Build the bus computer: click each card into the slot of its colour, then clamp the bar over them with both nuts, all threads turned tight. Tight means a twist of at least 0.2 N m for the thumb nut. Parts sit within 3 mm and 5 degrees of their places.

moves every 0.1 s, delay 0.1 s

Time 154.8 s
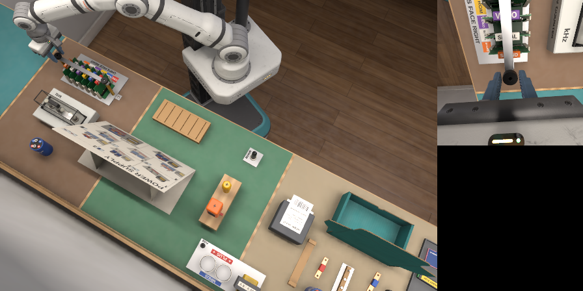C572 R343790434500600500462500408031e434711436

R500500500500559499500
R500500500499565499500
R500500500499565499494
R500500500500565500500
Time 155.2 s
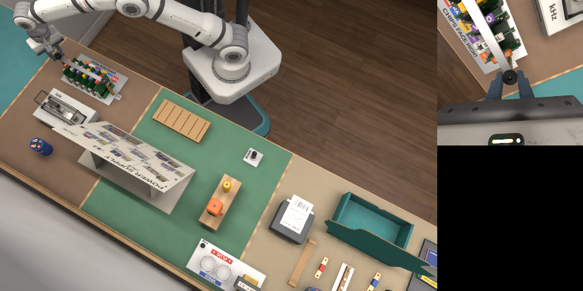C572 R343789434500600500417500445025e434711436

R500500500500566500500
R500500500500566499500
R500500500499565499500
R500500500499565500500
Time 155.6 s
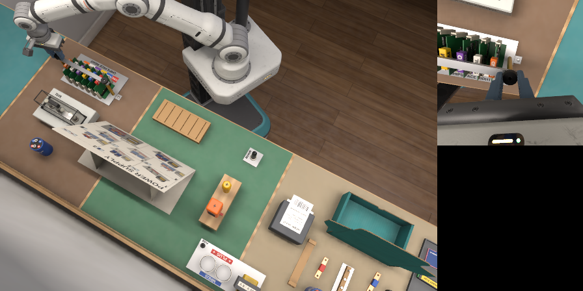C572 R343789434500600500405500531025e434711436

R500500500499565500500
R500500500499565499500
R500500500499566499500
R499500500499566499500
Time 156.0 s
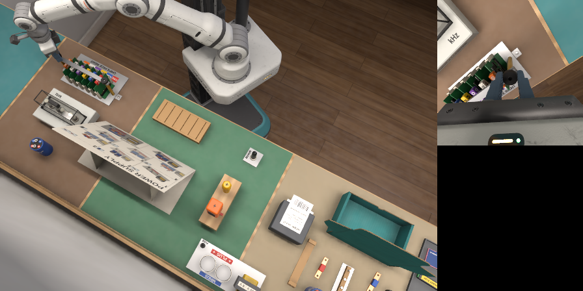C572 R343789434500600501465499594025e434711436

R499500500499565500500
R499500500499565500500
R499500500499565500500
R500500500499566500500
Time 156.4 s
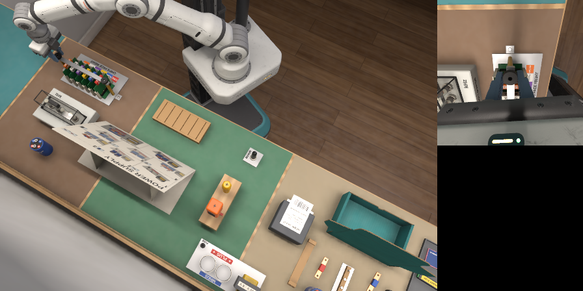C572 R343790434500600501551499586024e434711436

R500500501499566500500
R500500501499565500500
R500500501499565500500
R500501501500565500500
